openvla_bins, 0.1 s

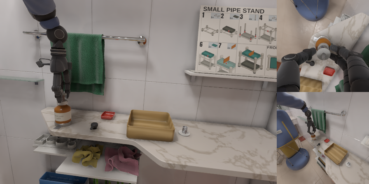R -350 17 674, -6 97 25, -22 -26 94, 41, tips 0 -32 177, 15 31 178, -15 31 178. Camera 345, 7 -97 -25

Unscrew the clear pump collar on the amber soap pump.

128 128 128 128 128 128 52 128 130 128 128 126 128 128 126 128
